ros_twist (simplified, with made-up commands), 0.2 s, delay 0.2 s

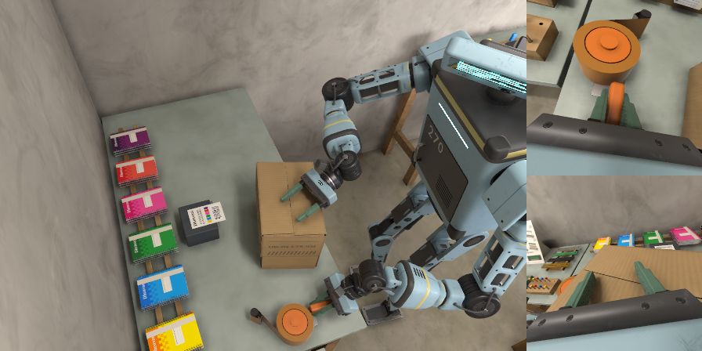R 550 55 237, 87 37 -34, 39 -92 0, 70. L 508 288 24, 70 9 -71, 13 -99 0, 22. Base. Camera 770 656 1211, -13 -60 -79, -99 17 3

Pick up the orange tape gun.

right_twist: {linear: {x: 0.000, y: 0.000, z: 0.000}, angular: {x: 0.00, y: 0.00, z: 0.00}}
right_gripper: {position: 0.070}
left_twist: {linear: {x: -0.011, y: 0.003, z: 0.237}, angular: {x: 0.09, y: 0.02, z: -0.14}}
left_gripper: {position: 0.000}
cmd_vel: {linear: {x: 0.000, y: 0.000}, angular: {z: 0.00}}
